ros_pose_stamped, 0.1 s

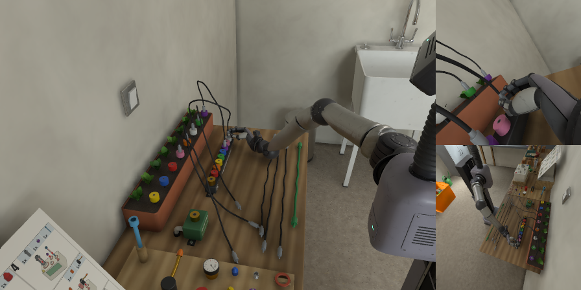R 597 -536 64, 100 8 -5, 9 -99 6, 6, tips 14 32 104, 21 50 106, 5 52 106, -8 36 47. Base. Camera 325 628 808, 23 -80 -56, -97 -24 -5
pose: {position: {x: 0.5975, y: -0.5365, z: 0.0645}, orientation: {x: -0.722, y: -0.052, z: -0.690, w: 0.008}}
gripper: {position: 0.0058}
thumb: {thumb_x: 0.0138, thumb_y: 0.0323, thumb_z: 0.1035}
index: {index_x: 0.0211, index_y: 0.0499, index_z: 0.1058}
middle: {middle_x: 0.0047, middle_y: 0.0516, middle_z: 0.1057}
ring: {ring_x: -0.0082, ring_y: 0.0358, ring_z: 0.0472}
base: {forward: 0.0000, left: 0.0000, turn_left: 0.000}

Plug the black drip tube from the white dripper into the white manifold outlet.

pose: {position: {x: 0.5979, y: -0.5375, z: 0.0671}, orientation: {x: -0.725, y: -0.052, z: -0.687, w: 0.010}}
gripper: {position: 0.0000}
thumb: {thumb_x: 0.0146, thumb_y: 0.0495, thumb_z: 0.0960}
index: {index_x: 0.0181, index_y: 0.0382, index_z: 0.1014}
middle: {middle_x: 0.0052, middle_y: 0.0402, middle_z: 0.1009}
ring: {ring_x: -0.0082, ring_y: 0.0351, ring_z: 0.0479}
